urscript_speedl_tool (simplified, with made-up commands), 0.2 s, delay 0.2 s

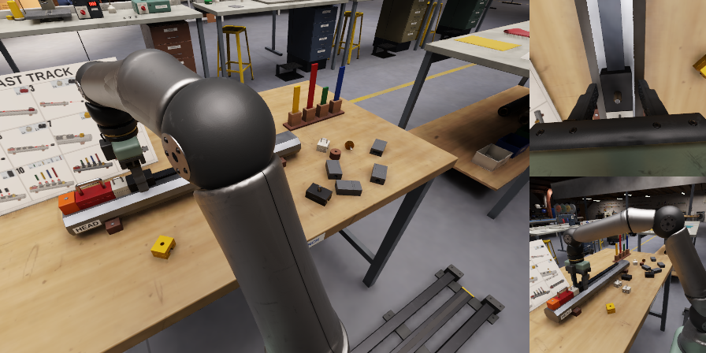R -293 402 457, -1 100 -1, 51 0 -86, 56. Base. Head -30 41. Camera 1330, 0 66 76, 100 0 0

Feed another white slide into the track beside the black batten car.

speedl(in_tool([0.045, 0.045, -0.196, 0.00, 0.00, -0.02]), a=5)
rq_move(114)
set_base([0.000, 0.000, 0.00])
set_head([0.00, 0.00])
